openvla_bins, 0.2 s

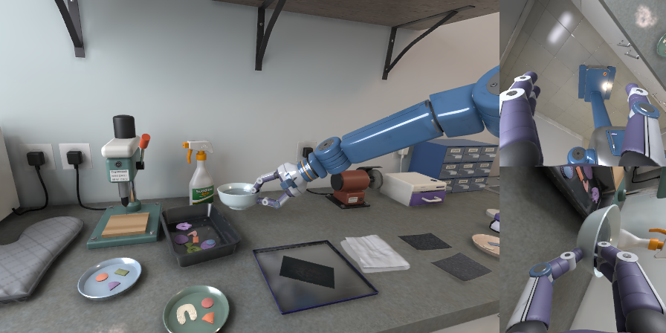R 26 89 702, -77 49 41, -53 -85 3, 0, tips 0 -7 144, 12 10 146, -12 10 146. L -235 60 5, -4 96 29, 56 -21 80, 126, tips 0 75 145, 12 -74 147, -12 -74 147. Camera 380, 5 -96 -29

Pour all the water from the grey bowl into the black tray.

111 132 111 125 111 123 0 128 128 128 128 128 128 128 128 128 128 128 128 128 128 128 255 128 128 128 128 128 128 128 128 128
